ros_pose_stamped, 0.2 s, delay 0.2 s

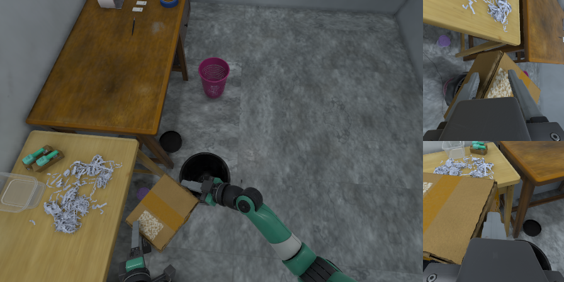R 381 22 906, 58 64 -50, 67 -73 -15, 0. L 298 211 926, 75 3 -66, 64 -30 71, 49. Base. Head -24 69. Camera 251 -23 1582, 33 -15 -93, -41 -91 0
right_pose: {position: {x: 0.3815, y: 0.0217, z: 0.9059}, orientation: {x: -0.821, y: -0.280, z: -0.436, w: 0.240}}
right_gripper: {position: 0.0000}
left_pose: {position: {x: 0.2980, y: 0.2115, z: 0.9263}, orientation: {x: 0.732, y: 0.543, z: 0.338, w: 0.233}}
left_gripper: {position: 0.0493}
base: {forward: 0.0000, left: 0.0000, turn_left: 0.000}
head: {pan: -0.418, tilt: 1.200}

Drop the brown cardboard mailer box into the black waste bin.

right_pose: {position: {x: 0.3777, y: 0.0275, z: 0.8648}, orientation: {x: -0.819, y: -0.283, z: -0.430, w: 0.252}}
left_pose: {position: {x: 0.3016, y: 0.2056, z: 0.8880}, orientation: {x: 0.728, y: 0.544, z: 0.335, w: 0.250}}
left_gripper: {position: 0.0478}
base: {forward: 0.0000, left: 0.0001, turn_left: 0.000}
